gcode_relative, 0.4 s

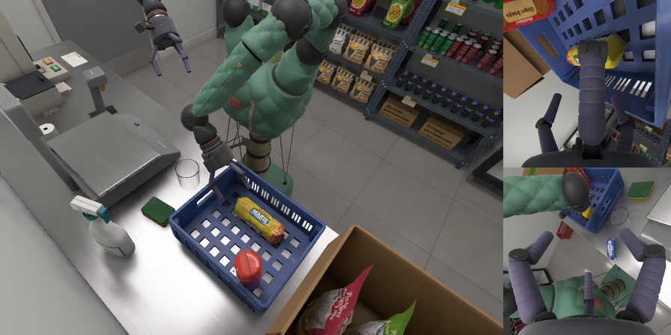R 456 -35 349, 29 79 -54, 85 -47 -22, 102. L 545 299 140, 2 71 -70, 2 -70 -71, 102. Camera 898 579 832, -51 -35 -79, -64 76 8

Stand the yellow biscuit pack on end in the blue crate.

T1 G91 G1 X0.1 Y0.4 Z0.0
T2 G91 G1 X-0.9 Y4.6 Z-7.5 A-0.1 B0.4 C-0.1 S102.0
